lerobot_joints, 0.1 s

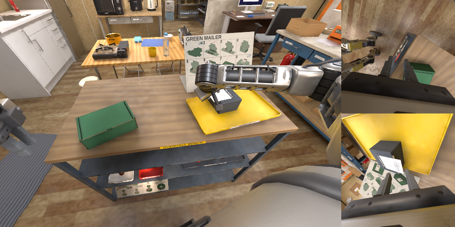R joints 68 63 -82 115 37 -98 50, 458 -386 975, 35 -57 -74, 11 81 -57, 37. L joints 81 53 -78 100 89 -99 -43, 437 252 1013, -9 0 -100, 100 -1 -9, 30. Torso joints 465. Base. Head -24 47. Camera 113 -32 1338, 62 -28 -73, -41 -91 0
{"right_j1.pos": 68.2, "right_j2.pos": 63.3, "right_j3.pos": -81.7, "right_j4.pos": 114.9, "right_j5.pos": 36.9, "right_j6.pos": -98.4, "right_j7.pos": 50.1, "right_grip.pos": 34, "left_j1.pos": 81.1, "left_j2.pos": 52.8, "left_j3.pos": -77.8, "left_j4.pos": 100.2, "left_j5.pos": 89.4, "left_j6.pos": -99.3, "left_j7.pos": -43.2, "left_grip.pos": 27, "t1.pos": 465.0, "forward.pos": 0.0, "left.pos": 0.0, "turn_left.pos": 0.0, "pan.pos": -23.9, "tilt.pos": 46.9}

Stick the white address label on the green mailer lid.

{"right_j1.pos": 66.6, "right_j2.pos": 63.6, "right_j3.pos": -82.3, "right_j4.pos": 112.0, "right_j5.pos": 35.4, "right_j6.pos": -94.8, "right_j7.pos": 49.4, "right_grip.pos": 34, "left_j1.pos": 81.1, "left_j2.pos": 52.9, "left_j3.pos": -77.8, "left_j4.pos": 100.3, "left_j5.pos": 89.4, "left_j6.pos": -99.3, "left_j7.pos": -43.2, "left_grip.pos": 27, "t1.pos": 465.0, "forward.pos": 0.0, "left.pos": 0.0, "turn_left.pos": 0.0, "pan.pos": -23.9, "tilt.pos": 46.9}
